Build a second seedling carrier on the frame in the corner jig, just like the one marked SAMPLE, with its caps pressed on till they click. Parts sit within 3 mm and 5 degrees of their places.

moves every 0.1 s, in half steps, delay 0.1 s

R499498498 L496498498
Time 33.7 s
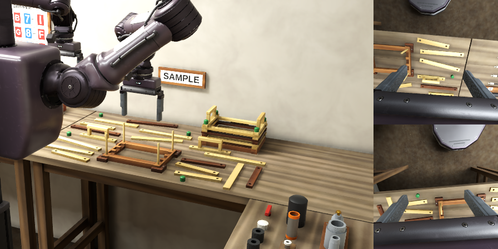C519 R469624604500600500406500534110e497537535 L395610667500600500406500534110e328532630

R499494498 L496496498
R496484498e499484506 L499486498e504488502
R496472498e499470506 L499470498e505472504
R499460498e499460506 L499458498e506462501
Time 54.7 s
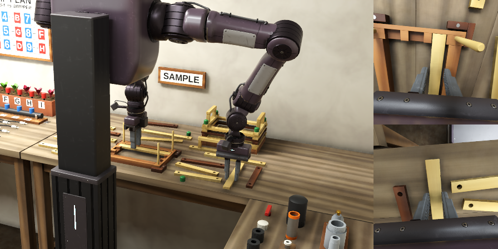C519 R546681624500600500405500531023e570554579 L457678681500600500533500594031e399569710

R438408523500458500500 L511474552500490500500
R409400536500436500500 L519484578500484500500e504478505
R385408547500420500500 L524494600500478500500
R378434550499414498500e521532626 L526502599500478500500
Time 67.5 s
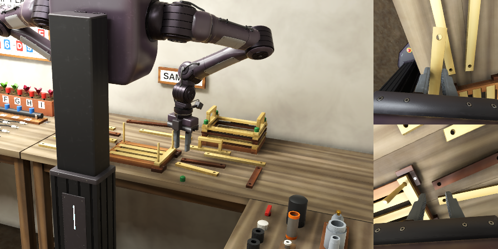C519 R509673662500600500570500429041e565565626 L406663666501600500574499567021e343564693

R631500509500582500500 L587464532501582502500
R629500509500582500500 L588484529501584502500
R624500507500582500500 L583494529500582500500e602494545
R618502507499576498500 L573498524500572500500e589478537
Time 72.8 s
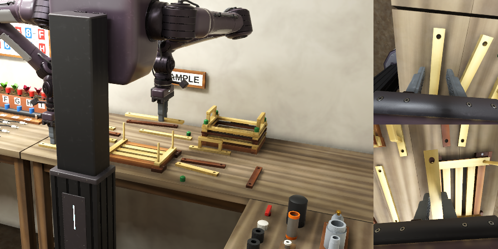C519 R478652682500600500467500406021e542556659 L379679682500600500534500594041e325555672

R489506498
hold
hold
hold
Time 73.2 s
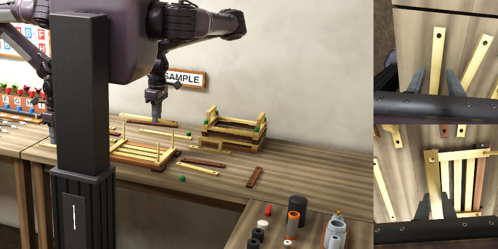C519 R476653682500600500467500406021e540557660 L380678682500600500534500594041e325555672

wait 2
R503500497 L503498497
R505500496 L505498496
L503498497
R501498497
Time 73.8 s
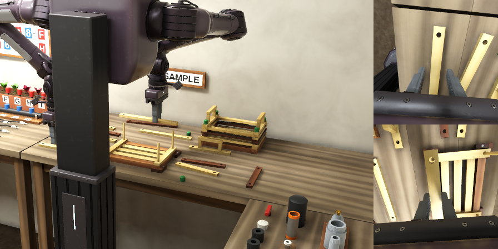C519 R476653682500600500467500406021e541557659 L380678681500600500534500594041e326556673

hold
R501502497
R501520497
R499536496
R499532498503502501500
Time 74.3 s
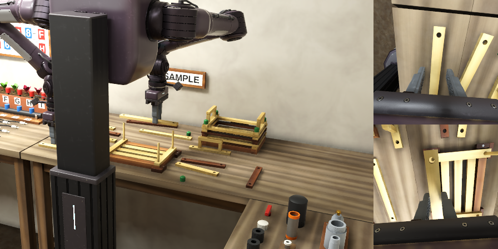C519 R476655682500600500467500406021e540558659 L380678681500600500534500594041e326556673

R499524498
R501536497
R500554496 L501502497
R501562497 L501516497
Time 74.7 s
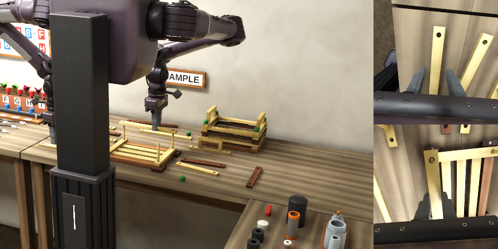C519 R476665682499600501466500406021e539564659 L380678681500600500534500594041e326556673

R501562497e484530502 L499532498
R501546497 L499532498501500502500
R502526499500498500517 L501520497501500502460
R501510497 L501508497
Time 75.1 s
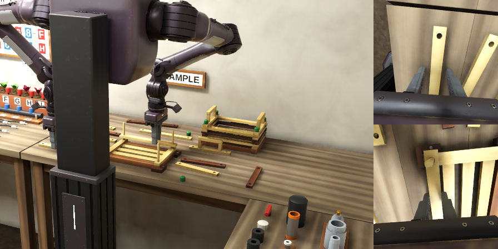C519 R476676682500600501466501406021e536569659 L380684681500600500534500594041e328558676

L501502497
hold
hold
hold
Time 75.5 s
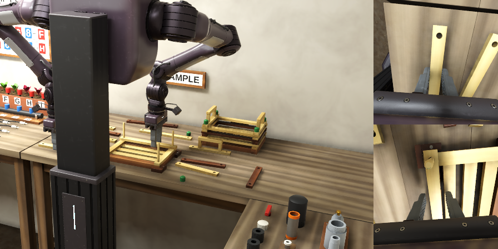C519 R476678682500600500467500406038e536570659 L380685681500600500534500594021e329559677

R501496497 L499496498
R505480496 L502480499
R511460494500498500500 L508458499
R526432484500488500500 L525430499
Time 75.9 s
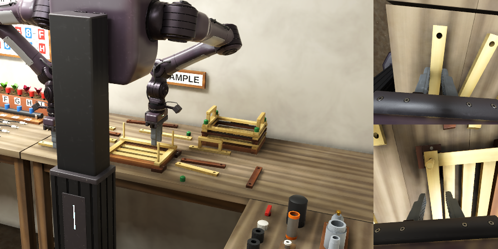C519 R477673682500600500467500405038e538567659 L381681682500600500534500594021e327557675

R545412472500478500503 L546408498
R570418459500468500500e568432458 L573398496
R592436449500458500500e580434434 L593400493
R607464443500450500500e581452412 L602418488498500501500
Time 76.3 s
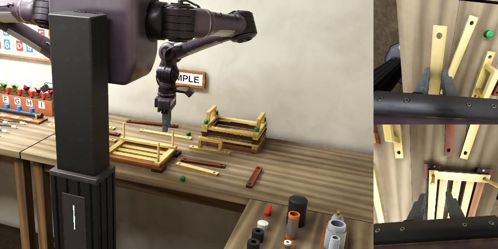C519 R489658675500600501487501401039e548557653 L393662681500600501534499594021e327555675

R611490437498444501500e577470397 L604442481
R612500435498442501500e569476387 L603468472
R613498437500442500500e558488370 L602490464e632524596
R612498435499440498500e545508351 L598498455e652508587
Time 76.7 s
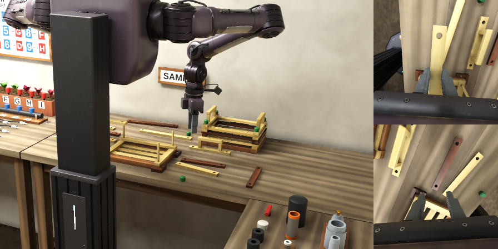C519 R517655661499600500534501406041e569548622 L418652676500600500534500594021e353561701

R614500434499440498500e528514347 L596498447e666484573
R614502434500440500500 L591498441e672474549
R613506437502440499500 L583500437e661478525
R611528437501442497500 L571500437e643482505
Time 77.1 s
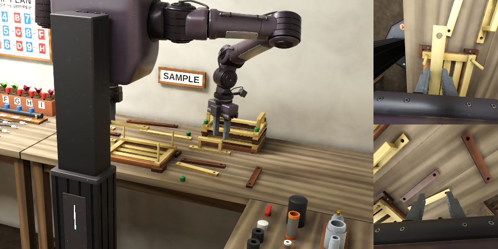C519 R543655646499600500572501431041e572550588 L439652664499600500534500594021e391557712

R605554439499446498500 L554498446e609488494
R590576449499454498500 L534504464e566504488
R573588460499462498500 L518510480e533512492
R548572474499474498500 L505508492
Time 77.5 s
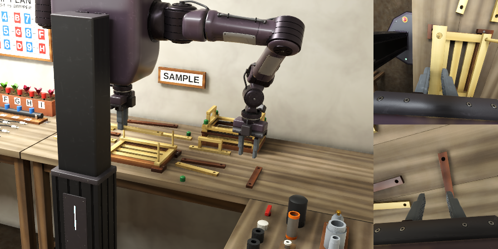C519 R564672635500600500592500460041e570552580 L448653655499600500534500594021e408557711

R526546484502486499500e501512515
R511520489502494499500e499508503
Re498504501
hold
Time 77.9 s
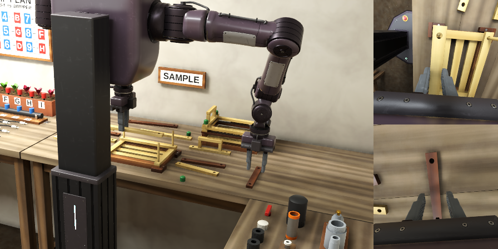C519 R568678632500600500594500467041e570553581 L448653655500600500534500594021e409557710

R497500499
hold
hold
hold
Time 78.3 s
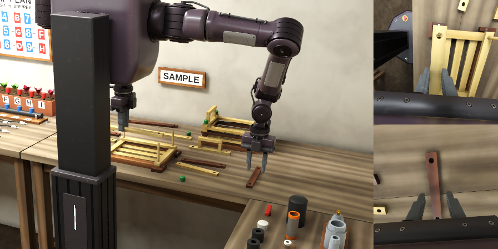C519 R568679632500600500594500466041e570553582 L448653655500600500534500594021e409557710

R496496500 L496498500
R494496500 L494498500
hold
hold
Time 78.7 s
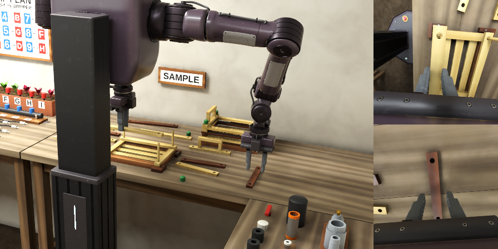C519 R567678633500600500594500466041e570553582 L448653655500600500534500594021e408557711

L497500499
hold
R497498499 L497508499502500499500
L497526499
L497536499
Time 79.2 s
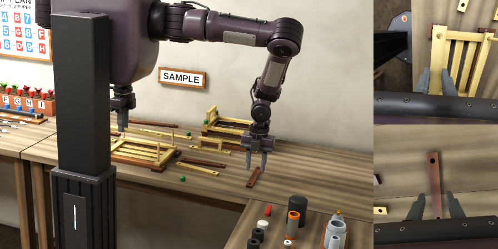C519 R567678633500600500594500466041e570553582 L448656655500600501534500594021e409559710

L499528498
L497526499
L497542499
R497506499 L497558499
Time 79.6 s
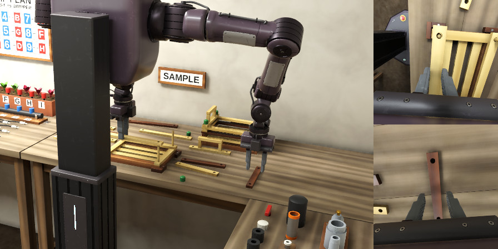C519 R567678633500600500594500466041e570553582 L448664655500600500534500594021e409564709

R497522499 L499564498e505534490
R497532499 L497558499e507528489
R497528499e501516521 L497540499
R497518499500498500460e500516511 L497522499500500500517
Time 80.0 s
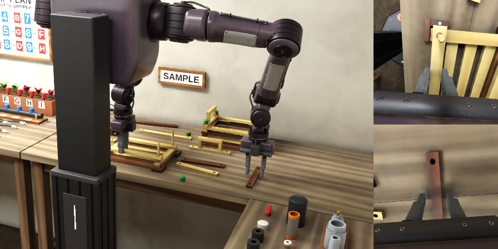C519 R567684633500600500594500466041e571555585 L448676655500600501534500594021e409570708

Re500508506
hold
hold
hold
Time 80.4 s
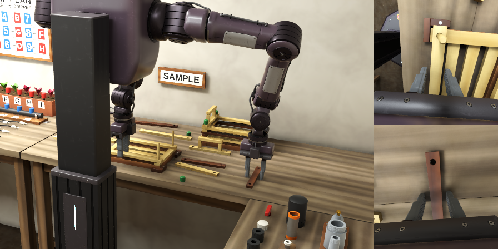C519 R567685633500600500594500467030e571556586 L448678655500600501534500594038e409571707

hold
hold
hold
R497492499 L498492501
R496474500 L495476504
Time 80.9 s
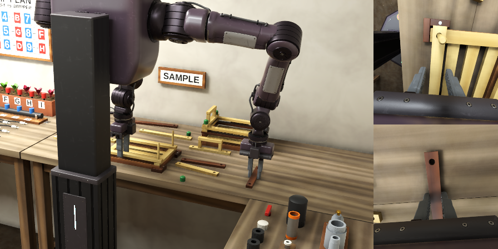C519 R567685633500600500594500467021e571556586 L448678655499600501534500594038e409571707

R482450504 L487456516
R456422514 L475436537
R427406523 L460434560500500500503
R397402534 L444458585e400434518
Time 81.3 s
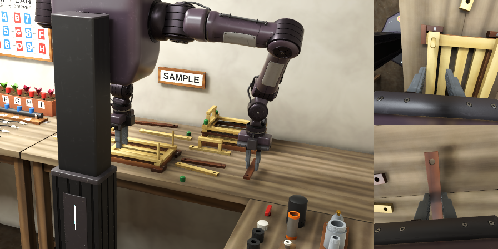C519 R563675634500600500594500467021e570553580 L445668659499600501534500594038e404564710

R377414542 L435484601
R369444544 L432496611499502498500e364470489
R367472545e513520615 L433500612e366494473
R367488545500500500500e505524641 L430500611500502500500e382496463
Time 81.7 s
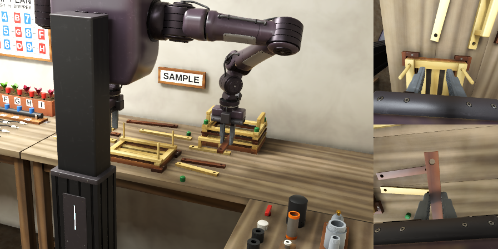C519 R534657644500600500594500467021e572555594 L430663684500600500534500594041e370553709

R369496542e485526659 L428500610
R366500541 L430498609e429496464
R373498543 L430500611502502499500e445504467
R384498539e431516641 L430508611
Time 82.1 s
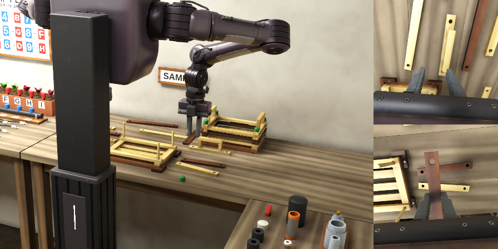C519 R508656653500600500594500467021e568560621 L417663706500600500535500594041e355552703

R406502529e436504609 L435522605500502500500
R440506516 L444550589
R470508507 L457564569e524534512
R492506501 L474556544e520542508
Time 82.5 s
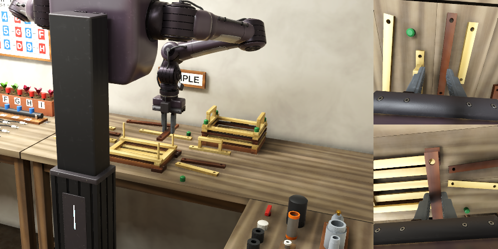C519 R487657661501600500594499467021e554563646 L400671732500600499536501593041e352555701

L488538524e517530506
L496516508503500501500
hold
hold
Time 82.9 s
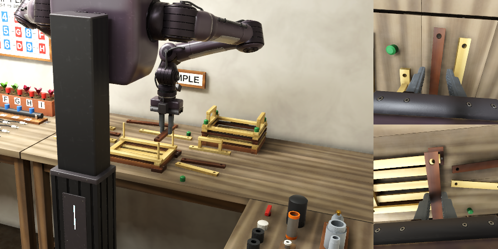C519 R487657661500600500594500467021e554563646 L398678737500600500536500593041e354559702

hold
hold
L501498497
R505500496 L503498497
L505498496
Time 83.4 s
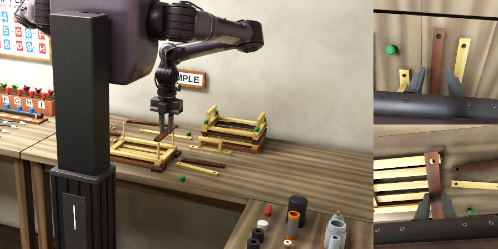C519 R487657661500600500594500467021e554563646 L398678737500600500536500593041e354559702

R503500497
hold
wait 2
R501504497
R500508496
